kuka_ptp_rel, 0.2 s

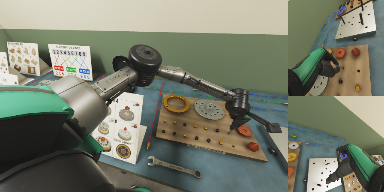R joints 112 43 -102 67 81 -66 36, 662 -299 300, 1 0 -100, 99 -17 1, 96, tips 15 -12 123, 21 106 124, 4 106 125, -13 107 122, -28 104 102. L joints 95 10 -112 77 67 -42 53, 556 -93 76, 0 0 -100, -86 50 0, 0, tips 15 -37 124, 16 -56 126, 6 -45 62, -10 -42 56, -22 -42 51. Torso joints 333. Base. Head 38 39. Camera 88 53 518, 58 48 -65, 62 -79 -3

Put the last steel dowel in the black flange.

R: PTP_REL {A1 0.00, A2 -0.04, A3 -0.02, A4 0.03, A5 -0.03, A6 -0.01, A7 0.07}
L: PTP_REL {A1 3.20, A2 2.55, A3 -0.25, A4 4.22, A5 -0.99, A6 -3.48, A7 6.45}
